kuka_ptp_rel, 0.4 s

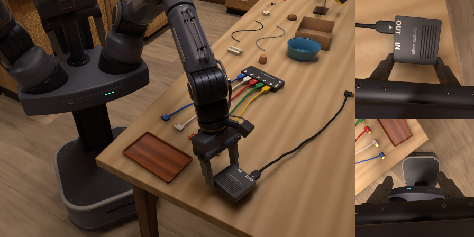R joints -29 30 8 65 -14 96 34, 452 -24 305, -5 10 -99, 4 -99 -10, 83. L joints -6 57 -5 55 -25 52 28, 701 204 42, 30 7 -95, 25 -97 1, 74. Torso joints 435. Camera 1076 -88 616, -68 32 -66, 43 90 -1

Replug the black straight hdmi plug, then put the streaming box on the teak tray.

R: PTP_REL {A1 8.29, A2 4.84, A3 3.31, A4 -0.36, A5 10.46, A6 -4.96, A7 -9.38}
R: GRIP(35.1)
L: PTP_REL {A1 1.93, A2 -11.02, A3 5.02, A4 14.07, A5 -0.65, A6 -4.32, A7 -13.20}
L: GRIP(55.0)
